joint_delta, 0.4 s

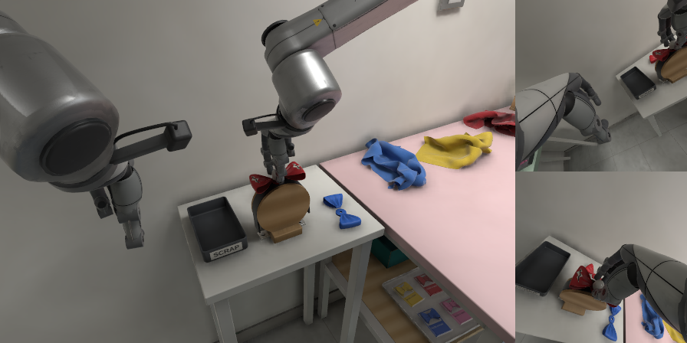R joints 124 49 -112 108 -99 63 -81, 600 -95 162, 1 0 -100, 97 -23 1, 17, tips 16 34 135, 25 67 136, 7 67 136, -11 43 71. L joints 76 71 -38 126 -102 95 -116, 503 181 238, 0 0 -100, -100 7 0, 19, tips 16 -26 123, 17 -76 123, 7 -47 80, -11 -43 72. Torso joints 574. Base. Camera 146 166 520, 75 -36 -56, -48 -88 -7

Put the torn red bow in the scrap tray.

R500500500500500500500483t501508498i500495499m500496499r500500499 Lt500500500i500500500m500500500r500500500 B500500500
